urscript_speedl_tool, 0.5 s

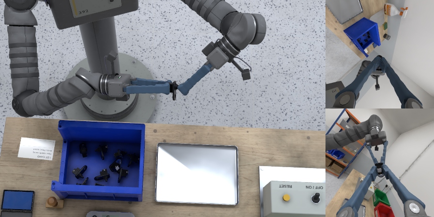R 55 1332 555, 97 -21 -12, -24 -75 -61, 14. L 107 1322 547, -67 58 -48, -26 -78 -58, 0. Camera 1782, 3 94 34, 100 -3 0

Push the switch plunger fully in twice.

speedl(in_tool([0.000, 0.000, 0.000, 0.00, 0.00, 0.00]), a=5) # right
rq_move(255) # right
speedl(in_tool([0.029, -0.001, -0.028, 0.00, 0.00, 0.00]), a=5) # left
rq_move(255) # left
